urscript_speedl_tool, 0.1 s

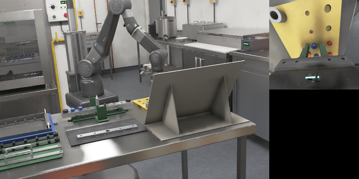R 100 495 1635, -1 100 0, -32 0 95, 35. Base. Camera 524, -2 26 97, 100 8 0

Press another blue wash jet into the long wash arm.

speedl(in_tool([0.000, 0.000, 0.000, 0.01, -0.03, 0.00]), a=5)
rq_move(173)
set_base([0.000, 0.000, 0.00])
